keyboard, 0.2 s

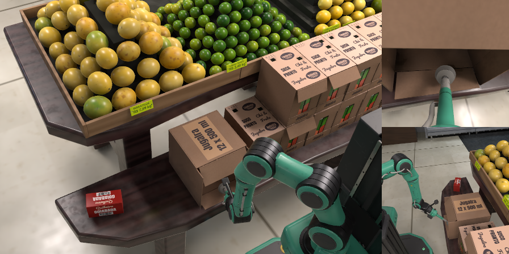R 163 1445 964, -11 63 77, 88 -29 37, 40. Camera 1484, 2 75 66, 100 -2 0

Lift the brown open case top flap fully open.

> a4 r38 s1 i6 j1
